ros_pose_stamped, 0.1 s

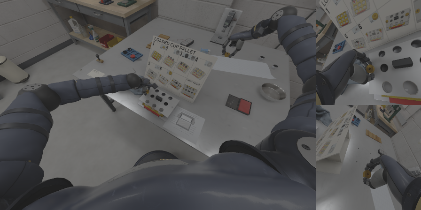R 601 -523 984, 0 0 -100, 90 43 0, 23, tips 14 28 124, 23 64 125, 7 67 126, -10 42 56, -22 41 51. L 565 -23 800, 0 0 -100, -90 43 0, 30, tips 15 -24 124, 23 -69 125, 6 -70 125, -9 -41 57, -22 -41 52. Base. Camera 117 -13 1356, 50 -10 -86, -19 -98 0
right_pose: {position: {x: 0.6011, y: -0.5226, z: 0.9842}, orientation: {x: 0.532, y: 0.847, z: 0.000, w: 0.001}}
right_gripper: {position: 0.0229}
right_thumb: {thumb_x: 0.0143, thumb_y: 0.0277, thumb_z: 0.1243}
right_index: {index_x: 0.0233, index_y: 0.0643, index_z: 0.1250}
right_middle: {middle_x: 0.0068, middle_y: 0.0667, middle_z: 0.1258}
right_ring: {ring_x: -0.0098, ring_y: 0.0425, ring_z: 0.0560}
right_little: {little_x: -0.0219, little_y: 0.0414, little_z: 0.0511}
left_pose: {position: {x: 0.5650, y: -0.0233, z: 0.8001}, orientation: {x: 0.532, y: -0.847, z: 0.000, w: 0.003}}
left_gripper: {position: 0.0305}
left_thumb: {thumb_x: 0.0153, thumb_y: -0.0242, thumb_z: 0.1245}
left_index: {index_x: 0.0229, index_y: -0.0695, index_z: 0.1252}
left_middle: {middle_x: 0.0057, middle_y: -0.0698, middle_z: 0.1255}
left_ring: {ring_x: -0.0094, ring_y: -0.0407, ring_z: 0.0572}
left_little: {little_x: -0.0220, little_y: -0.0406, little_z: 0.0519}
base: {forward: 0.0000, left: 0.0000, turn_left: 0.000}

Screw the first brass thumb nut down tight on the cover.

right_pose: {position: {x: 0.6010, y: -0.5231, z: 0.9841}, orientation: {x: 0.532, y: 0.847, z: 0.000, w: 0.001}}
right_gripper: {position: 0.0078}
right_thumb: {thumb_x: 0.0156, thumb_y: 0.0388, thumb_z: 0.1221}
right_index: {index_x: 0.0229, index_y: 0.0592, index_z: 0.1237}
right_middle: {middle_x: 0.0066, middle_y: 0.0615, middle_z: 0.1242}
right_ring: {ring_x: -0.0099, ring_y: 0.0419, ring_z: 0.0562}
right_little: {little_x: -0.0212, little_y: 0.0406, little_z: 0.0520}
left_pose: {position: {x: 0.5648, y: -0.0254, z: 0.8012}, orientation: {x: 0.706, y: -0.708, z: 0.000, w: 0.003}}
left_gripper: {position: 0.0316}
left_thumb: {thumb_x: 0.0153, thumb_y: -0.0235, thumb_z: 0.1245}
left_index: {index_x: 0.0239, index_y: -0.0705, index_z: 0.1252}
left_middle: {middle_x: 0.0057, middle_y: -0.0704, middle_z: 0.1255}
left_ring: {ring_x: -0.0094, ring_y: -0.0397, ring_z: 0.0592}
left_little: {little_x: -0.0210, little_y: -0.0386, little_z: 0.0539}
base: {forward: 0.0003, left: 0.0000, turn_left: 0.000}
